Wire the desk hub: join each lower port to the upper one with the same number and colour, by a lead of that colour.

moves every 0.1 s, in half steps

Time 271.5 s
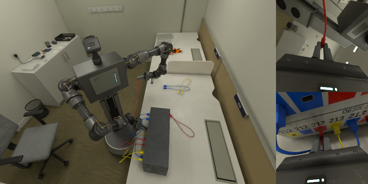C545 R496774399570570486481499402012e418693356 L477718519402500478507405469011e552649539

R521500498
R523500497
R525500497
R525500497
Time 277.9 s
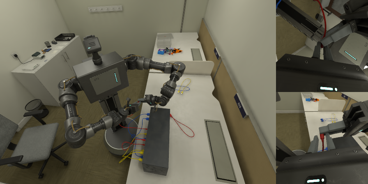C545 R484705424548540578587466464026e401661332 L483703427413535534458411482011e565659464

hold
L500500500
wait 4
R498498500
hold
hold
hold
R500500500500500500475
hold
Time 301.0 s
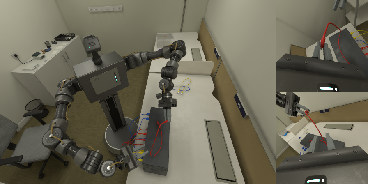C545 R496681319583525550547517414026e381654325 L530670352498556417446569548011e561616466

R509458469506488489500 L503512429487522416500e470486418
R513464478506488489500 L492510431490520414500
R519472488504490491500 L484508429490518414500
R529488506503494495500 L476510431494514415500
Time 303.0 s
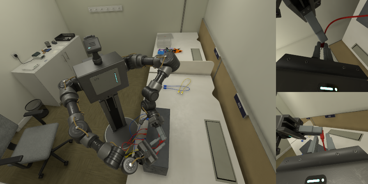C545 R519678329579517559557515419026e409655335 L522675329536530412539581543011e539614425

hold
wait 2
R500500500500500500474
hold
hold
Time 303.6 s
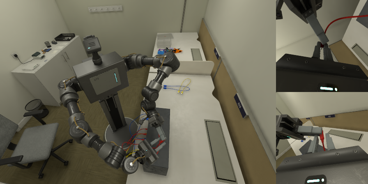C545 R519679329579517559557515419025e410656336 L522675329536530412539581543011e539614425

hold
hold
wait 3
L500500500500500500516
hold
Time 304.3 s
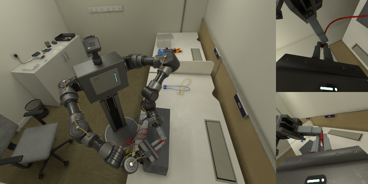C545 R519679329579517559557516419011e410656336 L522675329536530412539581543011e539614425

hold
R500498500
L493496513
L485488534e498482508
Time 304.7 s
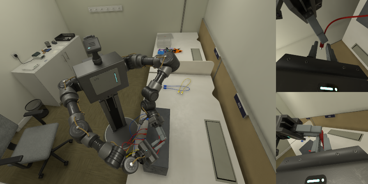C545 R519679329579517559557515419011e410656336 L522675329536530412539581543027e539614425

L481488553504498511500e501476515
L483498562508496528500e509476524
L491516563515490546500e520484533
L502536560519482557500
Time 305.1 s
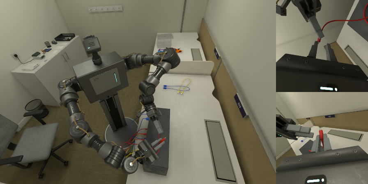C545 R519678329579517559557515419011e410655336 L518674339533537413529584546027e541610429

L508550559522476562500
L510556559524470562500
L509556561524466558500
L509552563523460556500
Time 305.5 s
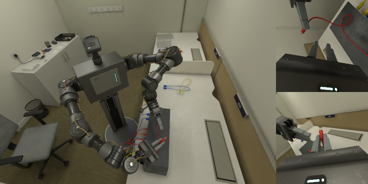C545 R519679329579517559557515419011e410656336 L520685352526563427481577560027e546611435

L506548567524456552500
L504544570524454550500
L502538570523452546500
L502534570521448543500e505492515
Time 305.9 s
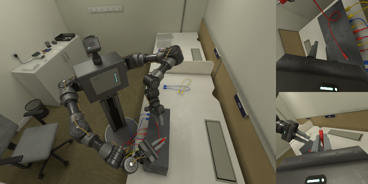C545 R519678329579517559557515419011e410656336 L521693365521581445440555558027e549612439

L497530571522444539500e503490513
L495524573523444538500e505494513
L491522572523442536500e509500514
L489518571523440536500e509500516
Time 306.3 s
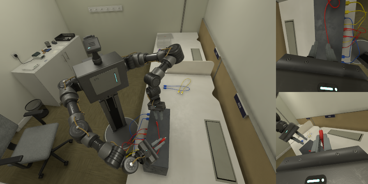C545 R519678329579517559557515419011e410655336 L520698377516591462414531540027e550611442

L487520569524440534500
L487518561522440531500
L488530547521446525500
L490546527516456520500
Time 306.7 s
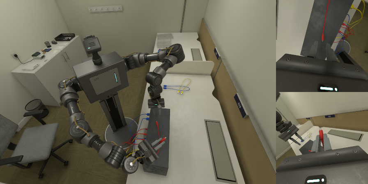C545 R519678329579517559557515419011e410656336 L518703391505598483400505500027e552613445

L494558509512472513500
L498560498
L501546494
L500526498
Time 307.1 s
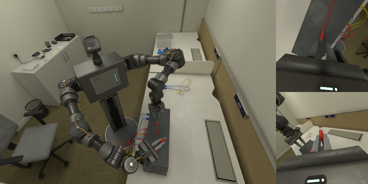C545 R519679329579517559557515419011e410656336 L517713391501599489401500488027e553620441

hold
hold
hold
L500522498
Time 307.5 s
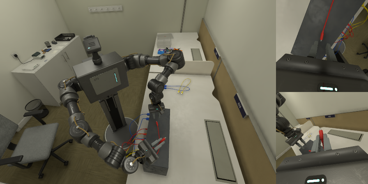C545 R519678329579517559557515419011e410656336 L517714392501599488401500488027e554621441

L500544498500498500500e499524485
L500564498
L501568496500498500500
L501564496
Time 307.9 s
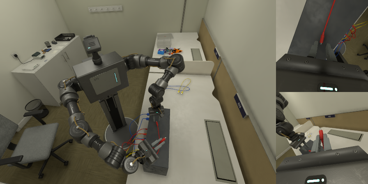C545 R519679329579517559557515419011e410655336 L517725391502599489401500487027e554628438

L501550496
L500528498
hold
L498500500
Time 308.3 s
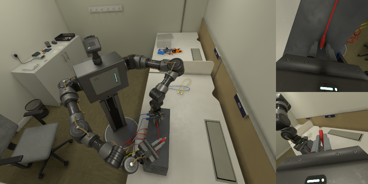C545 R519679329579517559557515419011e410655336 L518732390502599488401500487027e554633436

hold
hold
hold
L500500500500500500473
hold
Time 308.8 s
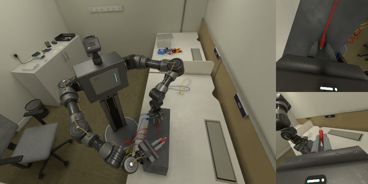C545 R519679329579517559557515419011e410655336 L517732390502599488401500487027e554633436

hold
hold
hold
hold
R496502499 L500494500
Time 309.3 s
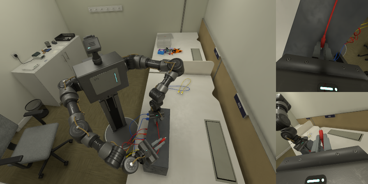C545 R519678329579517559557515419011e410655336 L517732390502599488401500487012e554633436

R478510495500504508500 L500474500
R455518490501508516500 L500448500
R425522486499514526500 L498422502500500502500
R401524485497520534500 L492414509505500507500e500440527
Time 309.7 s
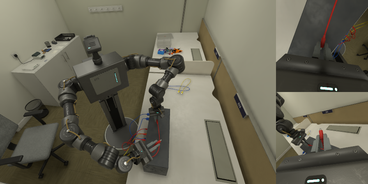C545 R510682327580526554549522416011e400654330 L518721390501599488401499487012e554628438

R384522488492526539500 L476438538515506524500e514462542
R379520493487530540500 L459472567524512540500e523496548
R382526499482532537500 L450500592532516552500
R387538503478534534500 L448510601534520554500
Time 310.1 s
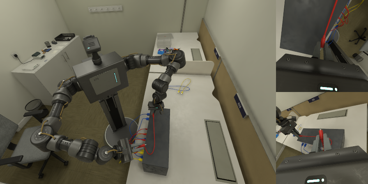C545 R487687326580550533524523406011e373646323 L510716403475597505403476493012e558624447

R397558503478536528500 L448510601535522555500
R406576499479538524500 L446506599537524555500
R425600496479534520500 L447498595538524553500
R444616494482530517500 L451494594538524553500e506536499
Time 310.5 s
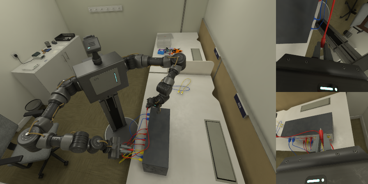C545 R470703325576565506499511401011e357645323 L500716422447578532417445497012e562633452

R468626495485526511500 L458486591536522551500
R483632494486522509500e508562502 L461480586533520548500
R497632495489518506500 L467480571527516538500
R505628495491514504500 L474482554519510528500
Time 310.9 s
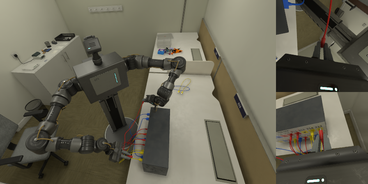C545 R467727324571569490484502401011e357657323 L493713437433552553435424493012e562640452

R509622496495510503500 L486488530511506515500
R513614495
R515608497 L500500502
R516606499
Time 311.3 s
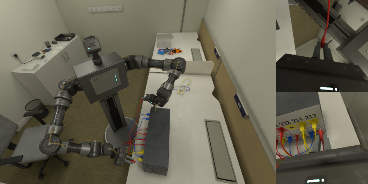C545 R469747324570570487481500402011e363672326 L491712440432547556439422492012e562641452

R517598508e534560522
R521586517
R524574521
R524570523
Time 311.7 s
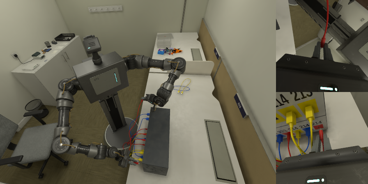C545 R473765326570570487482500402011e370683330 L492712440432548556439422492012e562641451

R525560518
R524550511
R518528504
hold
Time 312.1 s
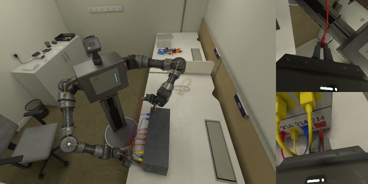C545 R477775329570570487482500402011e376690334 L492712440432548556438422492012e562641451

hold
hold
hold
hold
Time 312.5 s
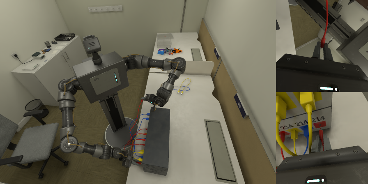C545 R477774329570570487481500402011e376690334 L492712440432548556438422492012e562641451

R504500499
R513500497
R522500494
R526500493
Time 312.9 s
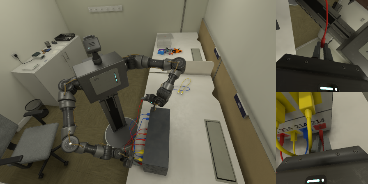C545 R480775328570570487482500402011e378690335 L491712440432548556438422492012e562641451

R523500497
R519498496
R519498498
R521498496
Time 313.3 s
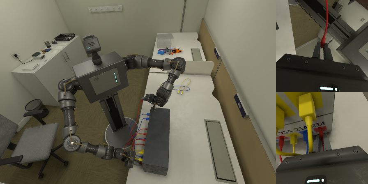C545 R482775327570570487482500402011e381691335 L491712440432548556438422492012e562641451

R523498497
R524498495
R524498495
R524498495
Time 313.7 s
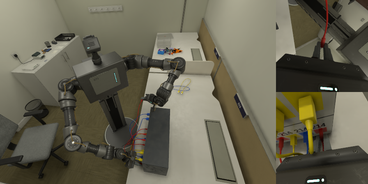C545 R483775327570570487482500402011e382691336 L491712440432548556438422492012e562641451

R526498495
R528498494
R530498494
L507502497500500502500
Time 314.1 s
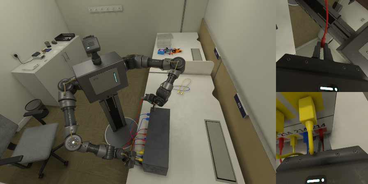C545 R483775327569571487481500402011e383691336 L491712440432548556438422492012e562641451

hold
hold
R504500499500500498523
R502498500499500496500
hold
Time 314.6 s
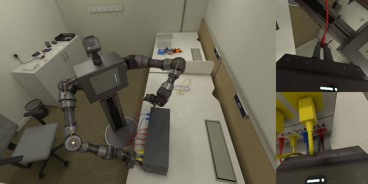C545 R483775327570570487482500402018e382691336 L492712440432547555439421492012e562641452

hold
R496498501 L496498501
R494500499500502500500
hold
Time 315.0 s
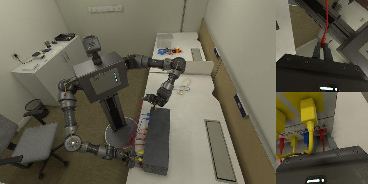C545 R483774327571569486482500402034e381691336 L491712440432548555439421492012e562641452

hold
R502500502
hold
hold
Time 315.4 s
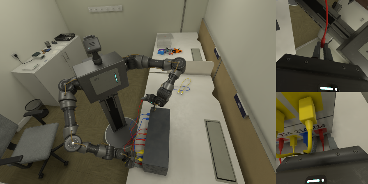C545 R483775327571569486481500402034e381691336 L491712440432547555439421492012e562641451

R502500500
R500498500500500500492
R485482503 L501500496500500502500
R466462507 L500500492499500504500
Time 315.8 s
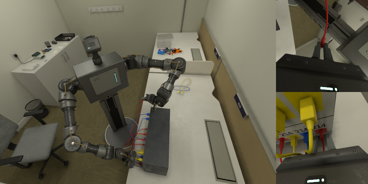C545 R482774327571569486481500402026e380691335 L492712439431547555439421492012e562641451

R445436511 L497498485497498505500
R430418512 L496498481497498505500
R421404514 L497498477496498507500
R423398516502496500500 L497498475496500509500
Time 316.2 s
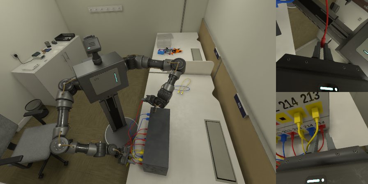C545 R470759330571569486481499402026e366682329 L491712436429546554442419493012e561642450

R437400526500484502500 L497498475494500511500
R461408539498468502500 L498498473493498513500
R495420562493452503500e494432482 L496498471491498514500
R524430579493444503500e528438483 L497498467490498516500
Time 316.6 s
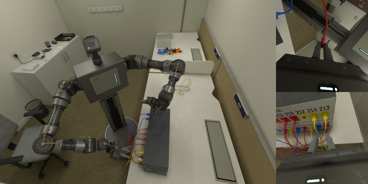C545 R462742337572570497498498400026e355669325 L490711430425542551449414496012e561643448

R542432593492442500500e550444486 L497496465490498518500
R541430597492444500500 L497496465490496518500
R537424598492446498500 L495496466490496518500
R531418596493448496500 L493496468490496518500
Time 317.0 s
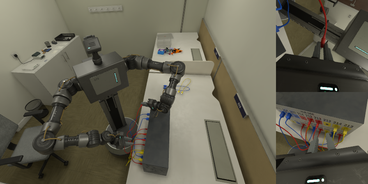C545 R469728354569570519534492406026e365658323 L490711424420536547460409501012e560645446

R524414597493450494500 L493496468490496518500
R519412594491452494500 L494496468490496516500
R513408595491454494500 L496498471491496514500
R508406596493454492500 L498496473493496513500
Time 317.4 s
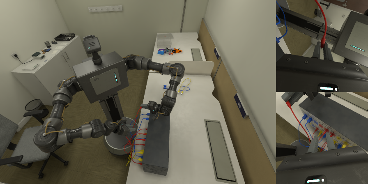C545 R474711372562569537562485423026e375647323 L489710417415530543470405506012e559648444

R502408597493454492500e545432510 L497496477494496511500
R500416594494454491500e543436511 L494496478494496509500
R508450586496460491500 L494498480494496507500
R522492572498470491500 L497500483497496505500
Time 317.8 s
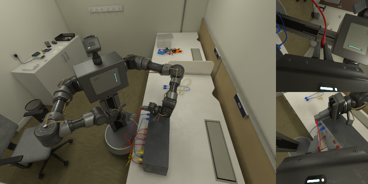C545 R474696390554568551580478444026e383636325 L488710413412526540476403509012e558650443

R530522553501482496500 L499498484497498505500
R529532535 L499498485
R519524518
R507510508
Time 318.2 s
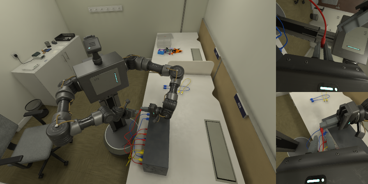C545 R480701398550567555584477451026e393640328 L488709410411524539478403511012e558651441

hold
hold
hold
hold
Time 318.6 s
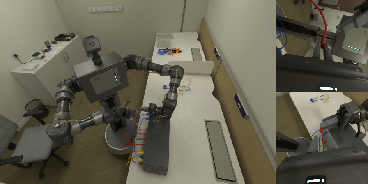C545 R480701399550567555584477451026e393640328 L488709411411524539478403511012e558651442

R510516510498500498500
R520530523
R525540534
R528540532
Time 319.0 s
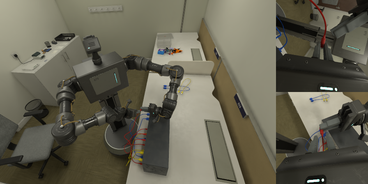C545 R482705402551566555584476451026e397644329 L488709411411524539478403511012e558651442

R527536528
R522528523
R512514513500502498500 L498500500
R503506505
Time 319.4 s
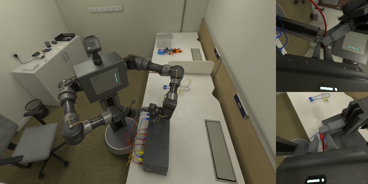C545 R487711407551566554584476451026e403649332 L488709411411524539478403511012e558651442

L498500500
hold
R500500502
R500500502500500500474
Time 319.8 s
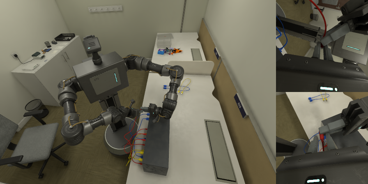C545 R487711406552566554583475450026e403650331 L488709410411524539478403511012e558651441

hold
hold
hold
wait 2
L500500500500500500519
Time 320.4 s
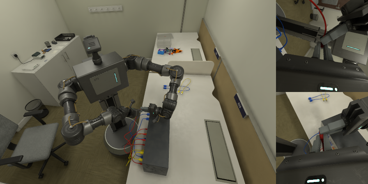C545 R487711407552566554583475450012e403650331 L488709411411524539478403511012e558651441

hold
hold
hold
L504498499
